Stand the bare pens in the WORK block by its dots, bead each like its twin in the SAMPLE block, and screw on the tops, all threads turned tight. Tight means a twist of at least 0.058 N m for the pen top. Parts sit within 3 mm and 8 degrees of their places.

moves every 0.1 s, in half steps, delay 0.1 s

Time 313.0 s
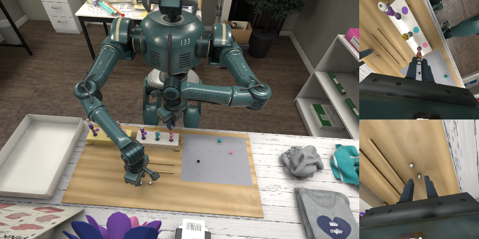C551 R466701333500600500468500405028e417635389 L496674381499600500582500558013e571624381

L500506500498624500500
L502506498498622500500
L502506498500624500500
L500506500500624498500
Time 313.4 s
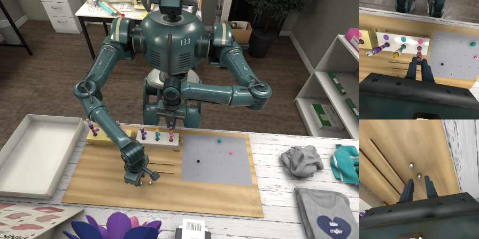C551 R465701333500600500468500405028e417635389 L496674381499600500592501462013e571624381

L500506500498624498500
L500506500498622500500
L502506500500616500500
L500506500500572500500
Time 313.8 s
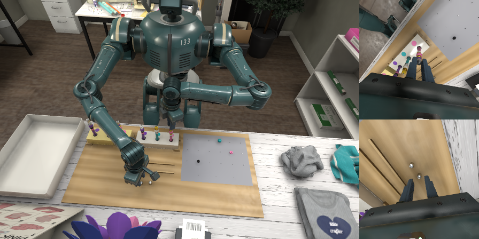C551 R466701333500600500468500405028e417635389 L496674381500600500530500405013e571624381

L500506500500528500500
hold
hold
L502506500500500500512
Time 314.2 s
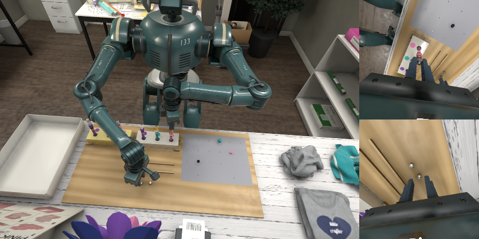C551 R466701333500600500468500405028e417635389 L496674381500600500518500402013e571624381

hold
L500504500
hold
L500500500500492500500
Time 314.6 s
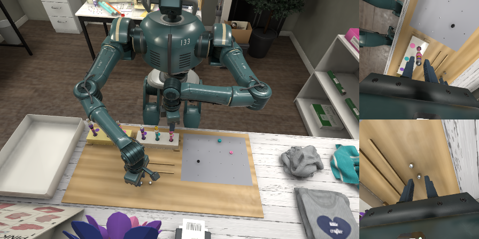C551 R466701333500600500468500405028e417635389 L496674381500600500518500402025e571624381

L500498500500450500500
L500498500502404500500
L500496500502382500500
L500498500502378500500
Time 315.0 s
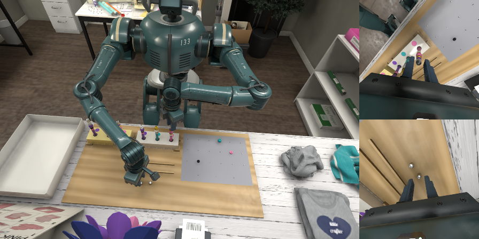C551 R466701333500600500468500405028e417635389 L496674381500600500568500426025e571624381

L500498500500378500500e502494500
L500500500500378498500
L500500500502376498500
L500500500502376500500
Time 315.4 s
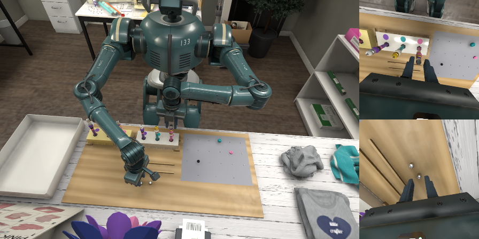C551 R466701333500600500468500405028e417635389 L496674381500600500600500496025e571623381

L500500500500378500500
L500500500500378500500
L500500500500378500500
L500500500500378500500
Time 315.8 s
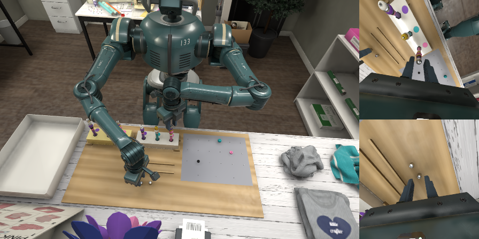C551 R466701333500600500468500405028e417635389 L496674381500600500567500574025e571624381

L500500500500376500500
L500500500502378500500
L500500500502378500500e500496500
L500500500500376500500
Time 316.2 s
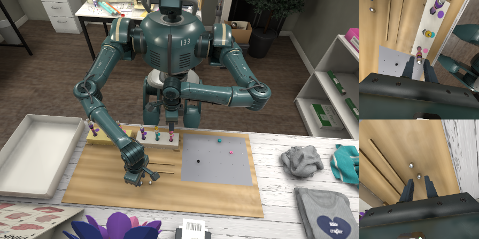C551 R465701333500600500468500405028e417635389 L496674381500600501473499596025e571624381

L500500500500376500500
L500500500500378500500
L500500500502378500500
L500500500502378500500
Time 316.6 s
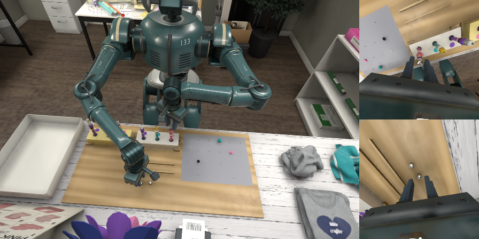C551 R465701333500600500468500405028e417635389 L496673381500600500408500540025e571625381

L500500500502376500500
L500500500500378498500
L500500500500376498500
L500500500500378500500
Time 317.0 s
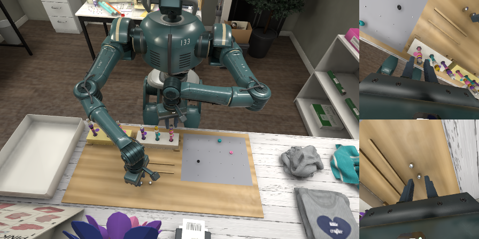C551 R466701333500600500468500405028e417635389 L496674381500600500407500463025e571625381

L500500500502378500500
L500500500502384500500e502496500
L500500500500426500500
L500500500500472500500
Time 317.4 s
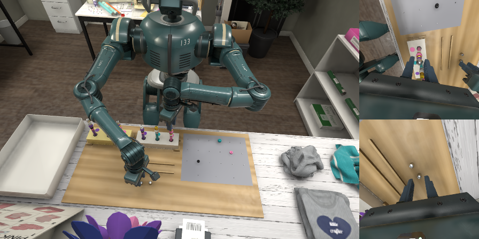C551 R466701333500600500468500405028e417635389 L496673381500600500468500405025e571625381

hold
hold
L500500500500500500484
hold
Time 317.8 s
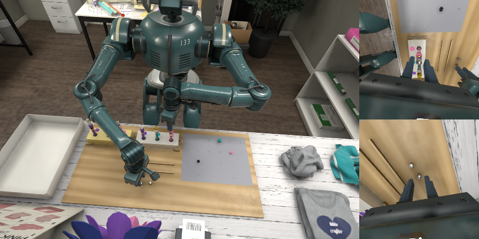C551 R466701333500600500468500405028e417635389 L496674381500600500470500405025e571625381

hold
hold
L500502500500528500500
L500502500500574500495
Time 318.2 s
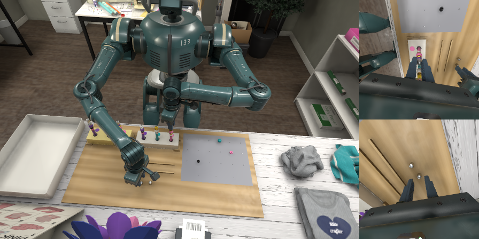C551 R466701333500600500468500405028e417635389 L496674381500600500463500407014e571625381

L500504500498610500500
L500506500498622500500
L500506500500622500500
L500506500500622500500
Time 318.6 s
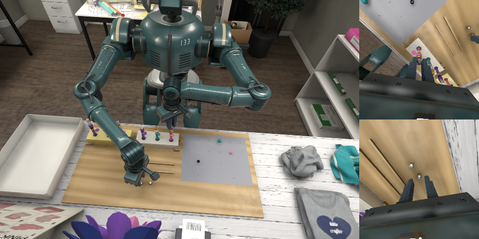C551 R465701333500600500468500405028e417635389 L496674381500600500407500464013e571625381

L500506500498624500500
L500506500498624500500
L500506500500624500500
L502506500500622500500
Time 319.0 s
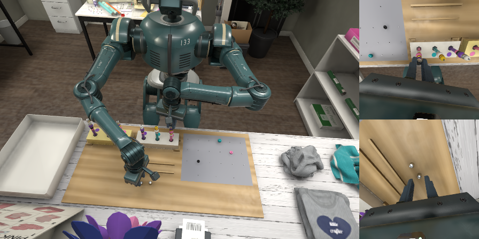C551 R465701333500600500468500405028e417635389 L496674381500600500414500550013e571625381

L502506500500622500500
L502506500498622500500
L500506500498624500500
L500506500500624500500
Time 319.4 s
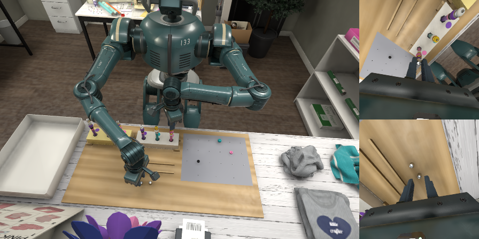C551 R466701333500600500468500405028e417635389 L496674381499600500474500597013e571625381

L502506500500622500500
L502506500500624500500e500492500
L502506500498624500500
L500506500498622500500
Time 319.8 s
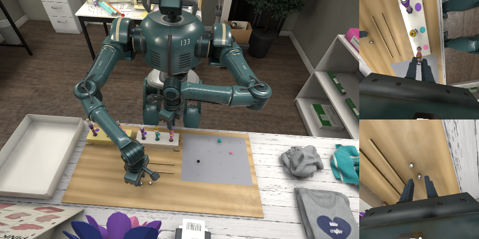C551 R466701333500600500468500405028e417635389 L496674381499600500559500581013e571624381

L500506498498624500500
L500506498500622500500
L502506500500622500500
L502506500498624500500
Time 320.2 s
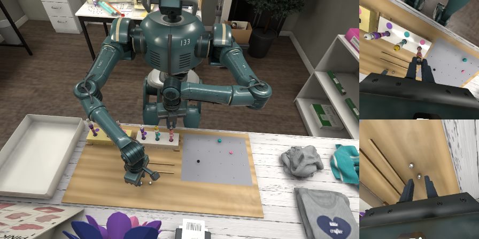C551 R466701333500600500468500405028e417635389 L496674381499600500600501505014e571623381

L500506500498622500500
L500506500498622500500
L500506500500622498500
L500506498500622500500
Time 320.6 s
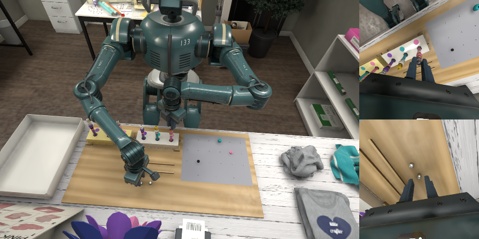C551 R466701333500600500468500405028e417635389 L496674381500600500558500419014e571623381

L500506498500598500500
L500506500498548500500
hold
L500506500500502500500
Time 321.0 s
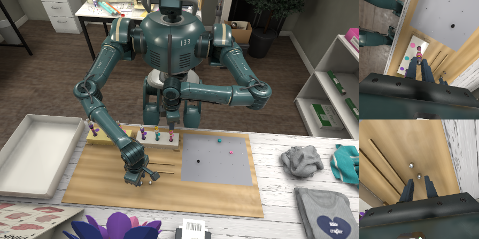C551 R466701333500600500468500405028e417635389 L496674381500600500518500402014e571624381

hold
hold
L502506500500498500512
hold
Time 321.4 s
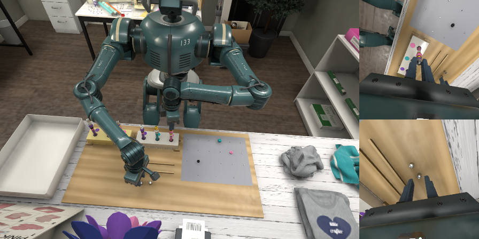C551 R466701333500600500468500405028e417635389 L496674381500600500517500401014e571623381

L500502500
hold
L500498500500474500500
L500498498500428500500
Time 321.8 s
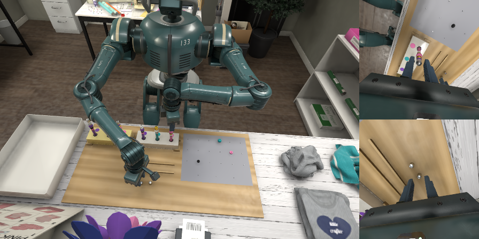C551 R466701333500600500468500405028e417635389 L496674381500600500519500402026e571624381

L500496500502396500500e500494500
L500496500502384500500
L500498500500380498500
L500500500500380498500
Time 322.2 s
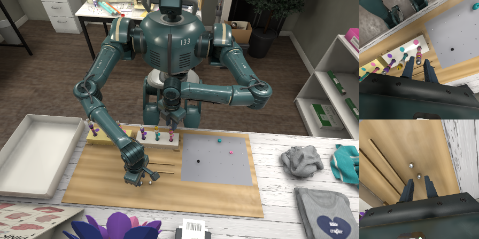C551 R465701333500600500468500405028e417635389 L496674381500600500581500441026e571623381

L500500500502384500500
L500500500502384500500
L500500500500382500500
L500500500500382500500
